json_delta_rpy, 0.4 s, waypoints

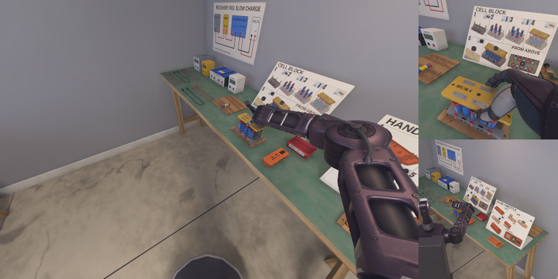R 726 -109 95, 41 36 -84, 66 -75 0, 53, tips 13 7 105, 20 72 106, 5 73 105, -9 36 47, -18 35 43. Base. Camera 133 12 527, 70 12 -70, 17 -99 0

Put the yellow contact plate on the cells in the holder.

{"arm": {"position": {"x": 0.0, "y": -0.2, "z": -6.3}, "grip": 0.47, "thumb": {"thumb_x": 1.5, "thumb_y": 20.0, "thumb_z": -2.0}, "index": {"index_x": -0.5, "index_y": -9.3, "index_z": -0.8}, "middle": {"middle_x": -0.1, "middle_y": -9.2, "middle_z": -1.2}, "ring": {"ring_x": -0.2, "ring_y": 0.2, "ring_z": -0.2}, "little": {"little_x": 0.4, "little_y": 0.0, "little_z": -0.1}}, "base": {"forward": 0.0, "left": 0.2, "turn_left": 0.0}}
